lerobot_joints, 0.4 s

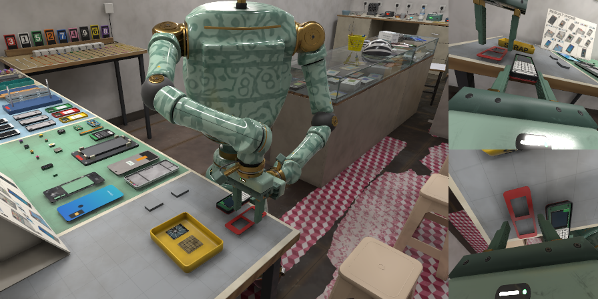R joints 82 13 -88 62 -133 99 74, 567 -80 33, 0 0 -100, -81 -58 0, 58. L joints 20 18 -55 85 -2 15 16, 459 -59 0, 58 -81 3, -81 -58 1, 50. Torso joints 338. Base. Camera 1198 -256 559, -87 16 -47, 17 99 1
{"right_j1.pos": 81.5, "right_j2.pos": 12.6, "right_j3.pos": -87.6, "right_j4.pos": 62.3, "right_j5.pos": -132.8, "right_j6.pos": 98.6, "right_j7.pos": 74.3, "right_grip.pos": 53, "left_j1.pos": 20.4, "left_j2.pos": 18.1, "left_j3.pos": -55.2, "left_j4.pos": 85.2, "left_j5.pos": -1.7, "left_j6.pos": 15.3, "left_j7.pos": 15.8, "left_grip.pos": 45, "t1.pos": 338.0, "forward.pos": 0.0, "left.pos": 0.0, "turn_left.pos": 0.0}

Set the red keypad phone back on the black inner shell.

{"right_j1.pos": 80.5, "right_j2.pos": 12.4, "right_j3.pos": -87.7, "right_j4.pos": 60.9, "right_j5.pos": -132.9, "right_j6.pos": 97.3, "right_j7.pos": 73.8, "right_grip.pos": 53, "left_j1.pos": 20.5, "left_j2.pos": 18.1, "left_j3.pos": -55.2, "left_j4.pos": 85.2, "left_j5.pos": -1.6, "left_j6.pos": 15.2, "left_j7.pos": 15.8, "left_grip.pos": 37, "t1.pos": 337.9, "forward.pos": 0.1, "left.pos": 0.0, "turn_left.pos": 0.0}
